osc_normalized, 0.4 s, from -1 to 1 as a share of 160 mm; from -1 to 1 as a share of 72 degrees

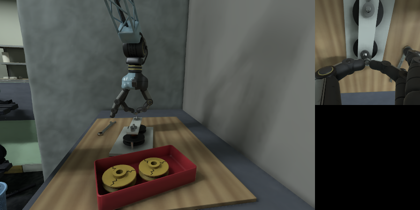R 639 296 121, 0 0 -100, -99 11 0, 8, tips 0 -17 158, 30 95 176, 0 14 160, -30 97 175. Camera 629 -373 299, 16 96 -21, 99 -16 2

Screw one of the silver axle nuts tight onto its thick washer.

[0.003, -0.006, 0.003, 0.001, -0.003, 0.391, 1.00, 0.000, 0.000, 0.000, 0.000, 0.000, 0.000, 0.000, 0.000, 0.000, 0.000, -0.006, 0.001]
